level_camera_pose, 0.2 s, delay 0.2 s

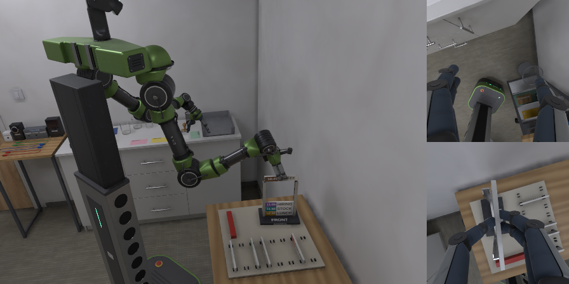R 265 802 1127, 37 92 -10, -12 -6 -99, 3, tips 0 -11 144, 12 9 146, -12 9 146. L -158 899 1842, 5 100 5, 95 -3 -30, 126, tips 0 75 145, 12 -74 147, -12 -74 147. Base. Camera 1870, -3 47 88, 100 6 0
R566700532537592490488494401003t500500500i500500500m500500500 L461725711505600505595497470126t500500500i500500500m500500500 B500500500

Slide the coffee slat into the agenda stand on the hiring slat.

R567701536538592490495491401000t500514493i500488495m500489495
